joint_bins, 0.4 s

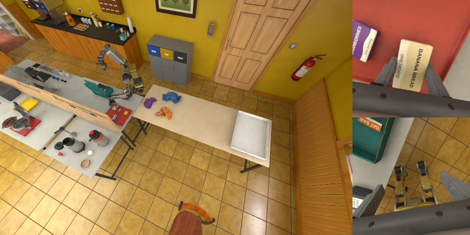R joints 145 23 -110 103 -41 86 -112, 336 -56 302, 0 0 -100, 0 -100 0, 110. L joints 77 94 -87 109 -100 78 -106, 346 490 32, 7 12 -99, 84 -54 0, 53. Torso joints 336. Base. Camera -258 1918 1733, -13 -49 -86, -96 28 -1

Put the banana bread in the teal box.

128 128 128 128 128 128 128 255 137 117 150 168 135 164 171 119 128 128 128 128
